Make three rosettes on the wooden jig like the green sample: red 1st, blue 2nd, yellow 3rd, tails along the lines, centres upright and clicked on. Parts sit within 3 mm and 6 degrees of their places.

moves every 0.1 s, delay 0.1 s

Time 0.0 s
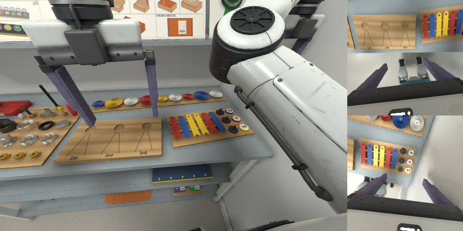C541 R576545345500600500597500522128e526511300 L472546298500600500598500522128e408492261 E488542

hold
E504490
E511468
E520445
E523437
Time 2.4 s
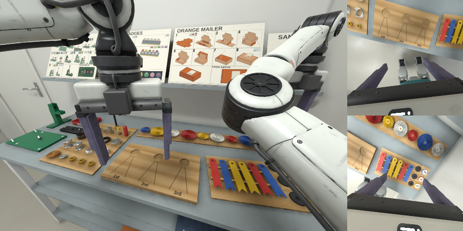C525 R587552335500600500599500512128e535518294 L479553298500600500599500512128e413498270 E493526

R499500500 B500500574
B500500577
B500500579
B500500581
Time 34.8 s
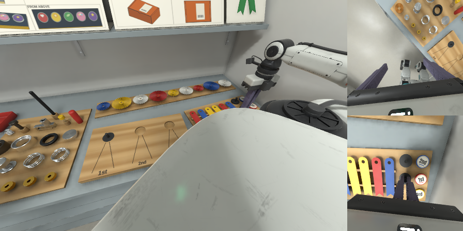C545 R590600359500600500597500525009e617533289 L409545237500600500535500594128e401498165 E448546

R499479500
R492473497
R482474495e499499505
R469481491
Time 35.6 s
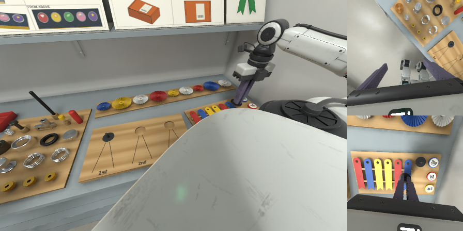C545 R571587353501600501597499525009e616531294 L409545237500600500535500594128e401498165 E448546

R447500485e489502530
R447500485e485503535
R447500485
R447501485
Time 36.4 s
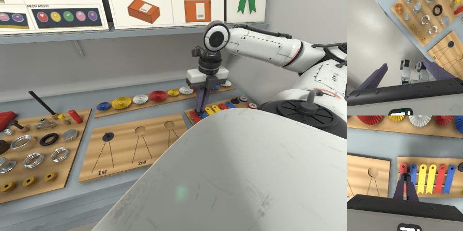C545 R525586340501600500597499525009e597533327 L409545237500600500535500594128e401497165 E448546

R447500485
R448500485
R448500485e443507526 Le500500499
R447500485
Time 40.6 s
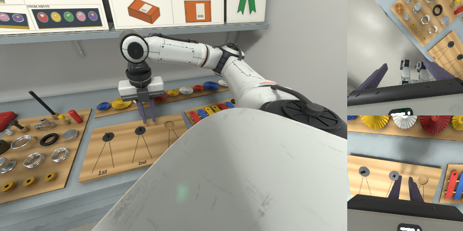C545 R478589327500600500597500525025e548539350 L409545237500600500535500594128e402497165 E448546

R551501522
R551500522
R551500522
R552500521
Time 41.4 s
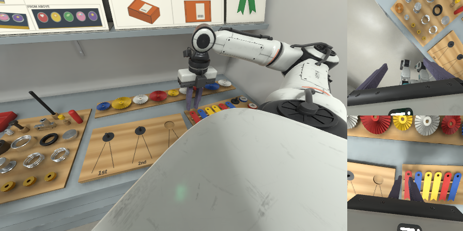C545 R523588347499600500597501525025e595534329 L409545237500600500535500594128e402497165 E448546

R551500522
R551501521
R551500522
R551500522e512500479
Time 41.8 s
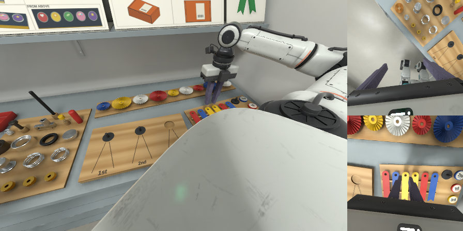C545 R545589356499600499597501525025e607532314 L409545237500600500535500594128e402497165 E448546

R551500522
R551500522
R549501520
R544503518
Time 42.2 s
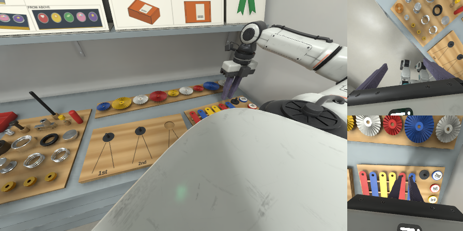C545 R568589366499600499597501525025e611532306 L409545237500600500535500594128e401498165 E448546

R535505515
R522507510e500502500
R511507505e500503500
R504505503e500502500
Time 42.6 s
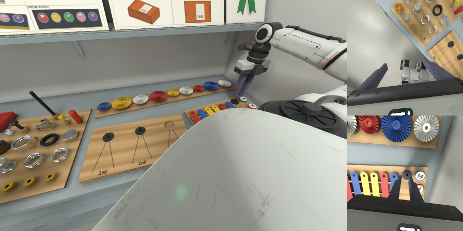C545 R583591373499600499597501525025e612532304 L409545237500600500535500594128e401498165 E448546

R501503501e500500500
Re500502501
hold
hold
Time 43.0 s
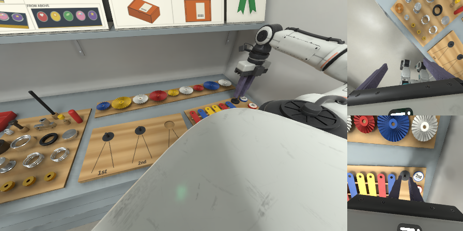C545 R584592373500600500597500525025e612533304 L409545237500600500535500594128e402497165 E448546

hold
hold
R499506501
R498513501
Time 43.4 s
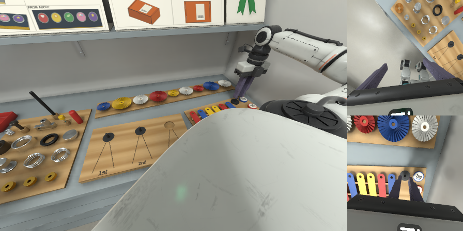C545 R584593373500600500597500525025e612533304 L409545237500600500535500594128e401498165 E448546

R499515501
R500514501
R500510500
R500506500
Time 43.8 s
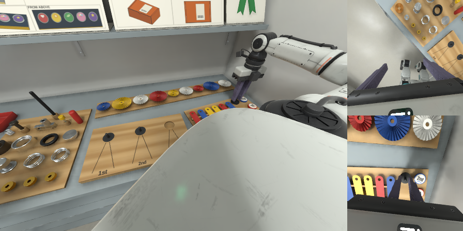C545 R584599374500600500597500525025e612533304 L409545237500600500535500594128e401498165 E448546

hold
hold
R500500500500500500476
hold
hold
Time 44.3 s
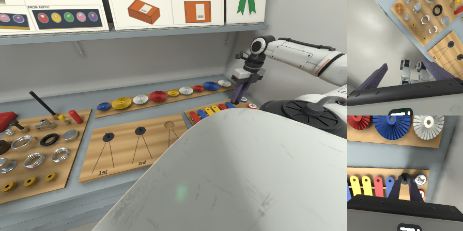C545 R584600374500600500597500525025e612533304 L409545237500600500535500594128e401498165 E448546

hold
hold
hold
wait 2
R500490500
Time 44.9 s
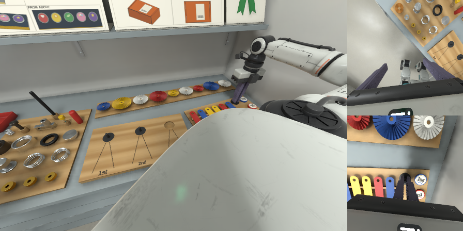C545 R584600374500600500597500525009e612533304 L409545237500600500535500594128e401498165 E448546

R499480500
R494475496
R486474493
R474480487
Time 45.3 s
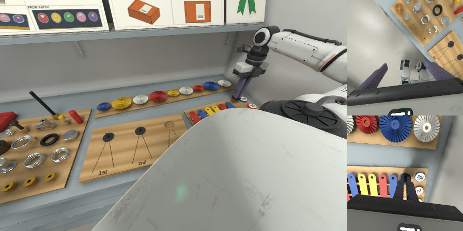C545 R582592373500600500597500525009e612532304 L409545237500600500535500594128e401498165 E448546

R463488482
R457495479e498503505
R454498478e497504508
R453500477e494504513
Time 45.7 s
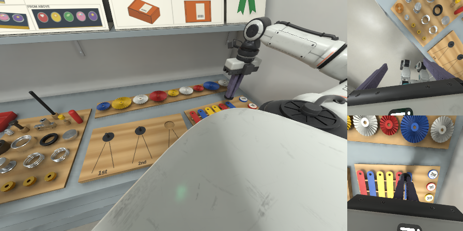C545 R566586365501600500597499525009e611531306 L409545237500600500535500594128e402497165 E448546

R453500477
R452500477
R452500477
R453500477
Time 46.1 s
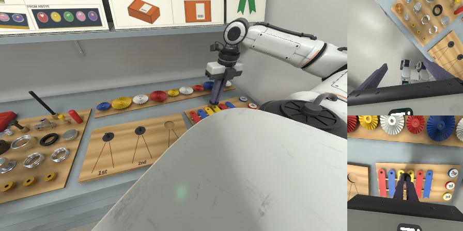C545 R545586354501600500597499525009e608532313 L409545237500600500535500594128e402497165 E448546

R453500477
R453500477
R453500478
R453500478
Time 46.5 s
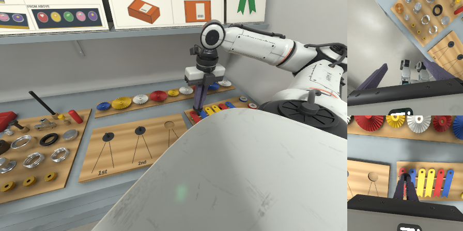C545 R524586344501600500597499525009e597533326 L409545237500600500535500594128e402497165 E448546

R453501477
R454503478
R457505480
R466511484e466505517
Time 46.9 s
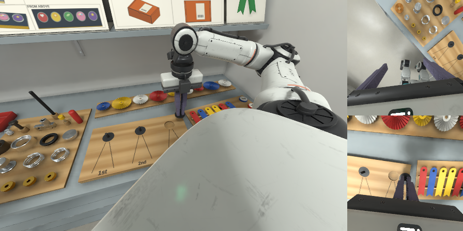C545 R504587334501600500597499525009e579537341 L409545237500600500535500594128e402497165 E448546

R477517488e478504509
R487517494e492503504
R495514498
R499508500
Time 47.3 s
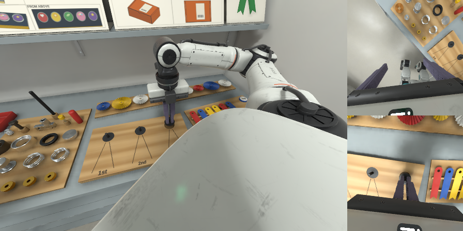C545 R495594330500600500597500525009e567539346 L409545237500600500535500594128e402497165 E448546

R500505500
hold
R500501500
R500501500
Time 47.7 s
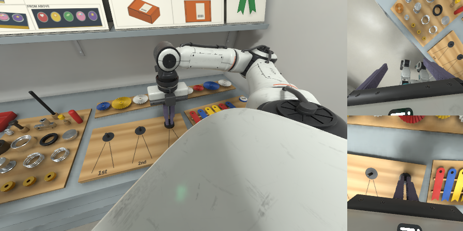C545 R495596330500600500597500525009e567539346 L409545237500600500535500594128e402497165 E448546

hold
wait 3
R501501500
R501502499
R500503499
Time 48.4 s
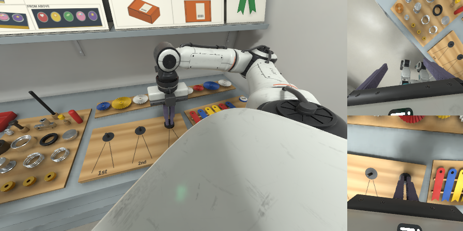C545 R495596330500600500597500525009e568539346 L409545237500600500535500594128e402497165 E448546

R500504500
R500505500
R500505500
hold
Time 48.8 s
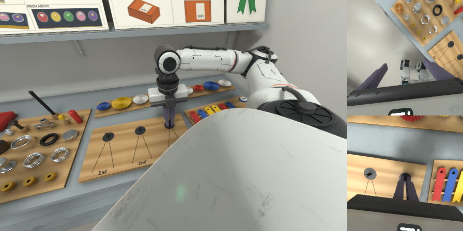C545 R495598330500600500597500525009e568540346 L409545237500600500535500594128e402497165 E448546

hold
R500500500500500500516
hold
hold
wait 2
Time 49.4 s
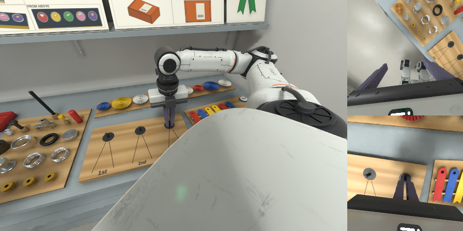C545 R495598330500600500597500525015e568540346 L409545237500600500535500594128e402497165 E448546

hold
R500499500
R501492500
R502484502500500500510
R508480508500499500500
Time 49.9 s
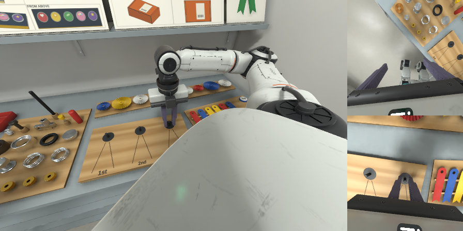C546 R495597330500600500597500525025e568539346 L409545237500600500535500594128e402497165 E448546

R516479515500498500500
R526485524500497500500
R533494531500496500500
R536501533500496500500
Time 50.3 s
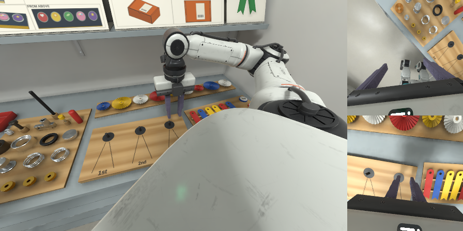C545 R502589336500600500596500528035e575537343 L409545237500600500535500594128e402497165 E448546

R536504533500496500500
R530509528501496499500
R522514521501497499500
R513515512500498500500
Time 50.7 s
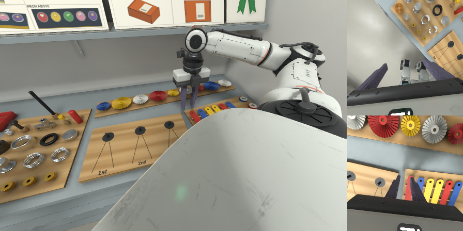C545 R517591350499600500594501534035e589535334 L409545237500600500535500594128e401497165 E448546

R506513506500499500500
R502508502
R500505500
hold
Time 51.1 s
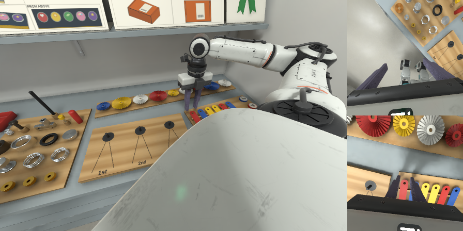C545 R520596353500600499593500536035e592534331 L409545237500600500535500594128e402497165 E448546

R500501500
R500501500
hold
hold
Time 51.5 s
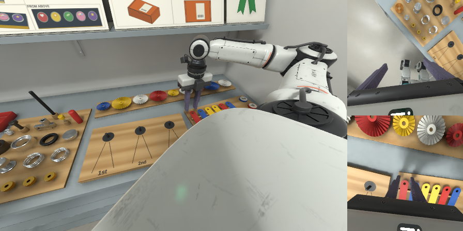C545 R520597353500600500593500536035e592534331 L409545237500600500535500594128e402497165 E448546

hold
R499505501
R499510501
R500509499
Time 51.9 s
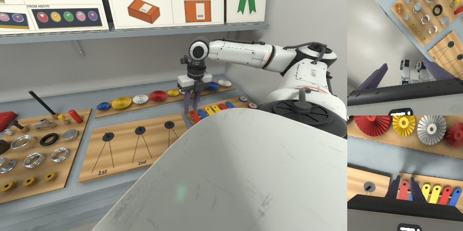C545 R520598354500600500593500536035e592534332 L409545237500600500535500594128e402497165 E448546

R501504497
R503501492
R504500488
R505500487
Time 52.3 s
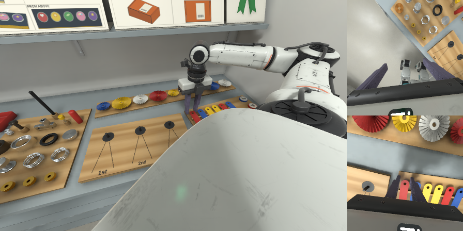C545 R521600351500600500593500536035e593534331 L409545237500600500535500594128e402497165 E448546

R505500489
R503500492500499500500
R502500495
R501500498500500500500
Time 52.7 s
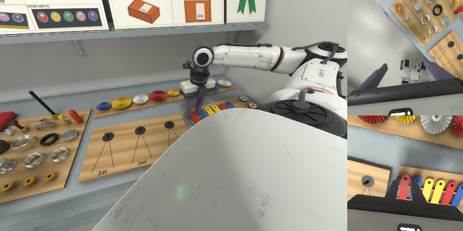C545 R523600347500600500593500537035e596533328 L409545237500600500535500594128e402497165 E448546

hold
hold
R500500500500500500490
hold
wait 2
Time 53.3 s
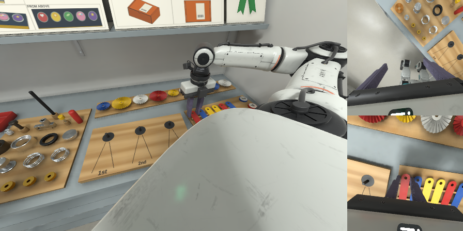C545 R523600347500600500593500536030e596532328 L409545237500600500535500594128e402497165 E448546

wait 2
R500498500
R499490500
R497482499
R490477496500502500500
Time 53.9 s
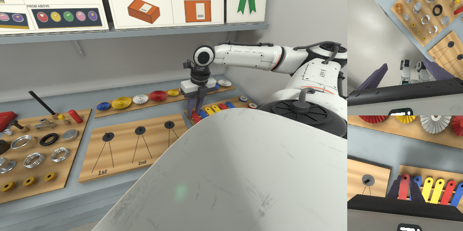C545 R523598347500600500593500536030e596532328 L409545237500600500535500594128e402497165 E448546

R480477492500503500500
R469484488500504499500
R459491485499505500500
R453496483499505500500
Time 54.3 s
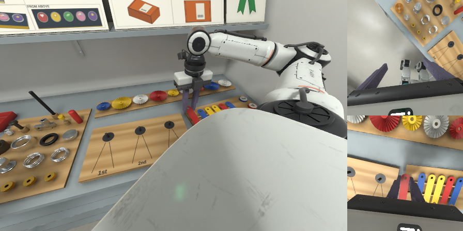C545 R514589343500600501595500533030e588535335 L409545237500600500535500594128e401497165 E448546

R451499481500505500500e449506527 Le500500499
R451501481500506500500
R451500482500506501500
R451501481500505501500
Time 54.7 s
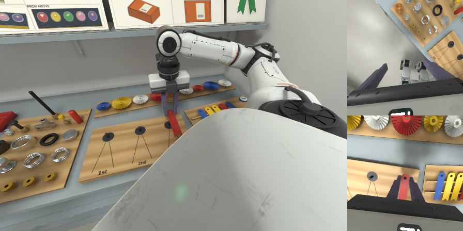C545 R493588335501600500597499524030e565538347 L409545237500600500535500594128e402497165 E448546

R451500481500505501500
R451500481500506501500
R451500481500506501500
R451500481500505501500e450491496
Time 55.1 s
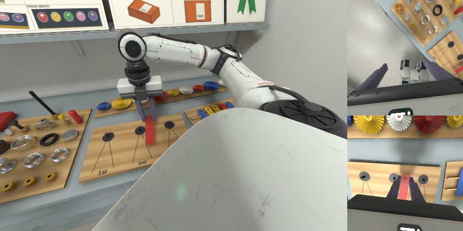C545 R472588327501600500599499516030e540540350 L409545237500600500535500594128e402497165 E448546

R451500482500505501500e453486493
R450499482500505502500e454490488
R451500482500505502500
R457503484500505501500
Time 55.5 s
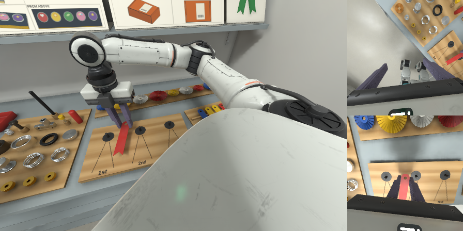C545 R450588318501600500600499508030e518536347 L409545237500600500535500594128e402497165 E448546

R466505487500504501500
R477507492
R488508496500501501500
R495507499500501501500
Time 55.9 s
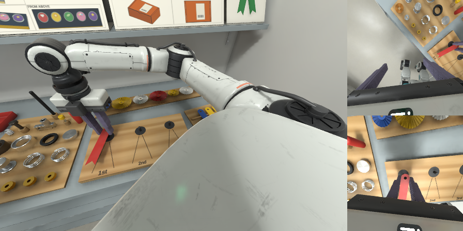C545 R435590312501600500600499502030e503537340 L409545237500600500535500594128e402497165 E448546

R499505500
hold
hold
R500501500
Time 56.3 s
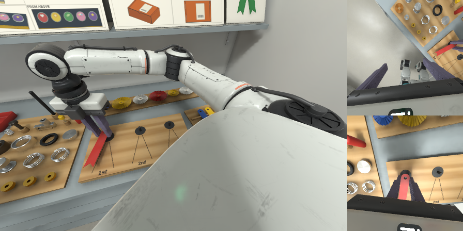C545 R434593312500600500600500501030e503538340 L409545237500600500535500594128e402497165 E448546

hold
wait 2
R500501500
R501502501500501500500
R501503501
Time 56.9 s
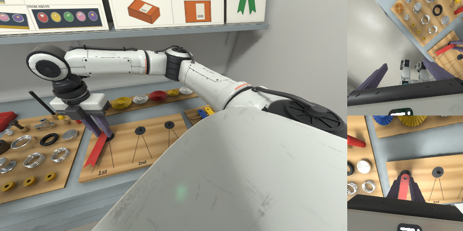C545 R434593312500600500600500501030e503538340 L409545237500600500535500594128e402497165 E448546

R500504501
R500505500
R500506500
R500506500
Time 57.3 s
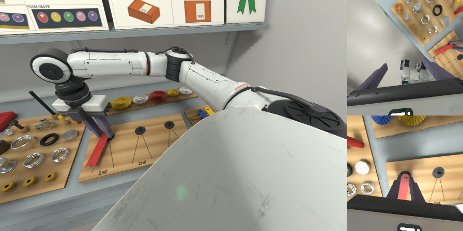C545 R434595312500600500600500500030e503539340 L409545237500600500535500594128e402497165 E448546

R500505500
R500505500
R500506500
R500506500
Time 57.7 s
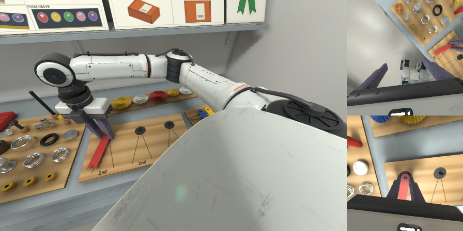C545 R434597312500600500600500500030e503540340 L409545237500600500535500594128e402497165 E448546

hold
R500501500
hold
hold
R500500500500500500510
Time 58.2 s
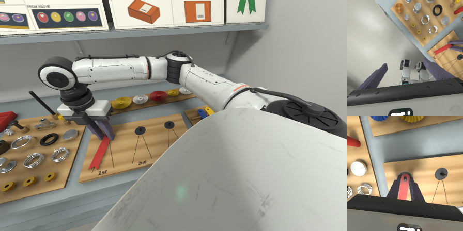C545 R434599312500600500600500500030e503541340 L409545237500600500535500594128e402497165 E448546

R500500500500500500509
hold
hold
R500499500
R500491500
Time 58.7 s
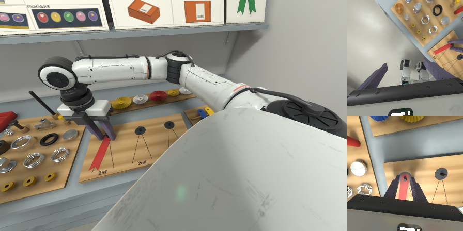C545 R434599312500600500600500500039e503541340 L409545237500600500535500594128e402497165 E448546

R502482501500500500496
R510478505500499500500
R521479510500498500500e518489510
R533485515500496500500e531492514
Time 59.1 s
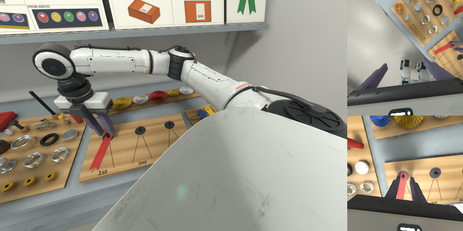C545 R437591314500600500600500501035e505538341 L409545237500600500535500594128e402497165 E448546

R543493519500495500500e541499517
R547498522500495499500e547501515
R548500522500495499500e549501512
R548501522500495499500e551501509
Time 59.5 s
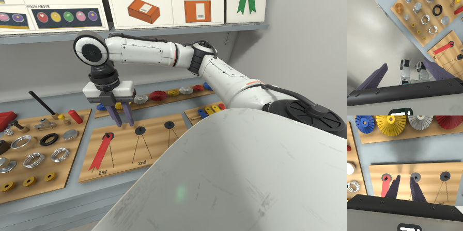C546 R456588322499600500600501508035e522537348 L409545237500600500535500594128e402497165 E448546

R548501522500495499500
R548500522499495499500
R548500522499495499500
R548500522500495499500
